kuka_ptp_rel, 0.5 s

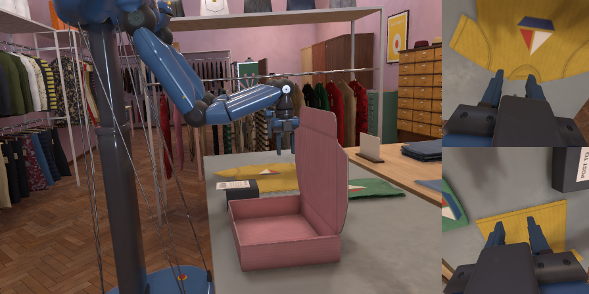R joints -1 21 87 0 -109 91, 561 -204 167, 0 0 -100, -100 0 0, 42. L joints -5 26 80 0 -106 -85, 586 168 166, 0 0 -100, -100 0 0, 42. Torso joints 785. Base. Camera 327 -1405 430, 0 98 -19, 100 -1 -7

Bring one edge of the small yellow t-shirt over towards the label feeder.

R: PTP_REL {A1 0.29, A2 -0.27, A3 0.49, A4 0.14, A5 -0.13, A6 -0.25}
L: PTP_REL {A1 -0.30, A2 -0.21, A3 0.58, A4 -0.15, A5 -0.29, A6 0.26}
SET_base({forward 39.9, left 35.6, turn_left 3.26})
